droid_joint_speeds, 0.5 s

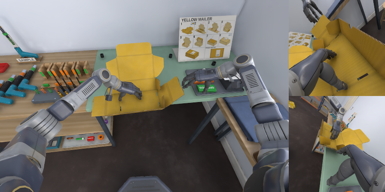R joints 48 61 -55 52 95 -88 -81, 563 -288 873, 6 20 -98, 26 94 21, 96, tips 15 -12 123, 21 99 126, 4 105 125, -13 107 121, -28 104 103. L joints 23 59 -72 52 89 -61 -73, 587 61 774, 12 -2 -99, -8 100 -3, 96, tips 16 13 122, 21 -106 124, 4 -107 125, -13 -107 122, -28 -103 103. Torso joints 543. Base. Camera 106 -4 1398, 62 -3 -78, -4 -100 0

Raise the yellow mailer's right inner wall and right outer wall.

[-0.46, 0.37, -0.04, -0.18, 0.06, -0.14, 0.04, 0.07, 0.000, 0.009, 0.003, 0.001, 0.007, 0.001, 0.000, -0.005, 0.000, 0.000, -0.010, 0.000, 0.000, -0.005, 0.002, 0.21, 0.15, -0.03, 0.37, 0.00, -0.17, 0.26, 0.00, 0.004, 0.007, 0.001, 0.000, 0.000, 0.000, -0.003, -0.002, 0.000, 0.000, 0.000, 0.000, 0.000, 0.000, 0.000, 0.003, 0.000, 0.000, 0.000]
